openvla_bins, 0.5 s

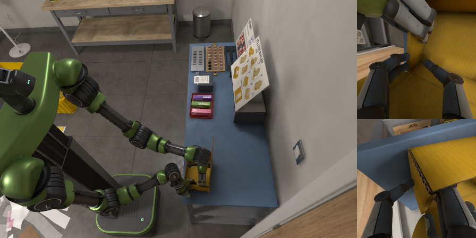R 87 400 1315, 55 27 79, 6 -96 29, 4, tips 0 -12 143, 12 10 144, -12 10 148. L 135 349 1277, 4 88 47, 13 -47 87, 28, tips 0 24 146, 12 -22 147, -12 -22 146. Base. Camera 2155, -9 -54 -83

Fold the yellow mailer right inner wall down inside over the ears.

137 102 144 127 125 125 0 128 128 129 128 128 128 128 128 128 136 104 143 113 128 127 58 128 128 128 128 128 128 128 128 128 128 128 128
